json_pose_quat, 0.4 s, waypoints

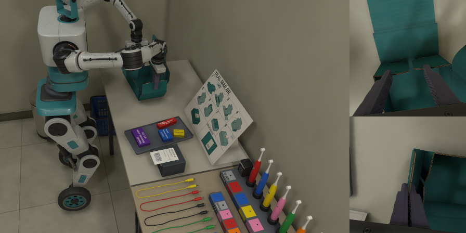R 486 -124 922, 0 5 -100, -16 99 5, 2. L 430 149 884, 3 -11 -99, 99 15 1, 63. Base. Camera 139 -1569 1997, 24 72 -65, 97 -24 9
{"right": {"position": [0.486, -0.124, 0.922], "rotation": [0.000, 0.080, -0.997, -0.024], "gripper": 0.002}, "left": {"position": [0.430, 0.149, 0.884], "rotation": [0.044, 0.651, 0.758, -0.032], "gripper": 0.063}, "base": [0.000, 0.000, 0.000]}

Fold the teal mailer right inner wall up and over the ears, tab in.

{"right": {"position": [0.480, -0.080, 0.933], "rotation": [0.001, 0.080, -0.997, -0.001], "gripper": 0.022}, "left": {"position": [0.427, 0.150, 0.866], "rotation": [0.039, 0.650, 0.758, -0.034], "gripper": 0.066}}
